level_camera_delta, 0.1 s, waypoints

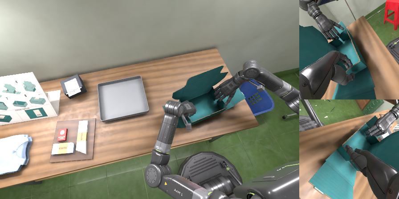R 441 845 435, 19 96 19, -82 26 -50, 0, tips 65 96 79, 23 81 105, 5 84 111, -13 78 105, -32 69 91. L 196 859 307, 0 100 -1, -88 0 -47, 22, tips 15 -28 124, 24 -65 125, 7 -66 125, -10 -41 65, -21 -39 58. Base. Camera 910, -2 90 43, 100 3 0

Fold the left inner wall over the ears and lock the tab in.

R502508499500499497500t500500500i502504502m500500500r500502502l500500500 L497459500501500500508t500504500i499496500m500496500r500500501l500500500 B500500500
